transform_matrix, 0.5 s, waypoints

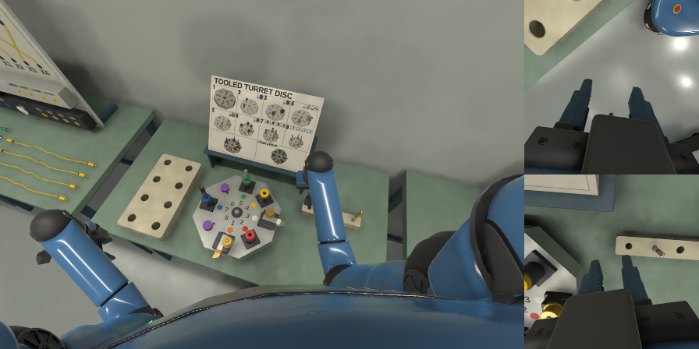R 467 -255 969, 14 -4 -99, -25 -97 0, 28. L 375 424 996, 0 0 -100, -97 -25 0, 52. Base. Head -11 58. Camera 97 -13 1742, 52 -10 -85, -20 -98 0
right matrix: 0.958 -0.250 0.137 0.467 -0.247 -0.968 -0.036 -0.255 0.142 0.000 -0.990 0.969; gripper: 0.028
left matrix: 0.254 -0.967 0.002 0.375 -0.967 -0.254 -0.003 0.424 0.004 -0.002 -1.000 0.996; gripper: 0.052
base: 0.000 0.000 0.000
head: -0.199 1.016

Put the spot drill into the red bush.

right matrix: 0.946 -0.256 0.197 0.424 -0.251 -0.967 -0.053 -0.341 0.204 0.000 -0.979 0.922
left matrix: 0.254 -0.967 0.002 0.375 -0.967 -0.254 -0.002 0.424 0.003 -0.002 -1.000 0.996
head: -0.197 1.016
